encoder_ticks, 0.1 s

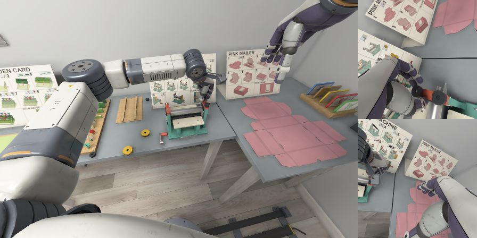R joints 123 42 -80 109 -90 98 -113, 481 -137 404, 0 0 -100, 100 0 0, 96, tips 15 -12 123, 21 106 124, 4 106 125, -13 107 122, -28 104 102. L joints 95 24 -91 86 70 -63 43, 640 9 166, 0 0 -100, -90 43 0, 28, tips 15 -26 125, 23 -69 125, 6 -69 125, -10 -40 66, -21 -39 59. Torso joints 627. Base. Camera 129 19 539, 67 16 -72, 23 -97 0
3451,2522,1142,3288,1024,3168,764,96,15,-12,123,21,106,124,4,106,125,-13,107,122,-28,104,102,3125,2316,1015,3032,2841,1331,2542,28,15,-26,125,23,-69,125,6,-69,125,-10,-40,66,-21,-39,59,627,0,0,2048

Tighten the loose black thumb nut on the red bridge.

3451,2517,1141,3286,1023,3168,765,96,15,-12,123,21,106,124,4,106,125,-13,107,122,-28,104,102,3120,2323,1019,3022,2849,1339,2518,25,15,-26,124,23,-66,125,6,-68,126,-10,-40,66,-21,-39,59,627,0,0,2047
